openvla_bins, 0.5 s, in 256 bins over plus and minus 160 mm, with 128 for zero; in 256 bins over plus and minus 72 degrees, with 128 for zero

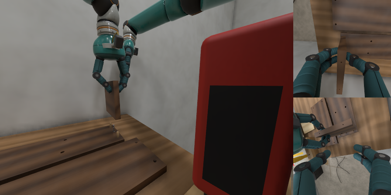R -91 -108 413, -5 96 -27, -33 24 91, 54, tips 0 -36 145, 12 35 147, -12 35 146. L -106 -31 314, 3 98 19, -83 13 -54, 9, tips 0 13 144, 12 -13 146, -12 -13 146. Base. Camera 197, 0 -99 -14

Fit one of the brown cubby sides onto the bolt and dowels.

85 155 129 125 159 113 110 128 128 128 128 128 128 128 128 128 128 141 130 128 128 128 0 128 128 128 128 128 128 128 128 128 128 128 128
